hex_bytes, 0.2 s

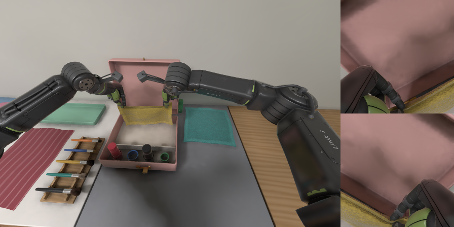R -22 370 432, -16 99 0, 3 0 100, 0, tips 8 42 122, 17 53 125, 6 45 63, -10 43 56, -22 41 51. L -209 377 442, 18 98 -2, -3 -1 -100, 0, tips 11 -40 123, 18 -49 123, 6 -45 63, -10 -43 56, -22 -42 51. Base. Head -3 44. Camera 543, 0 70 71, 100 0 0

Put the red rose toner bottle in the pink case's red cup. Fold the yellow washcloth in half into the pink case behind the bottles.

7CA7D0941800800800FFF8008008008008008008008008008008008008008008007C983793C800800800FFF800800800800800800800800800800800800800800800800800800800800
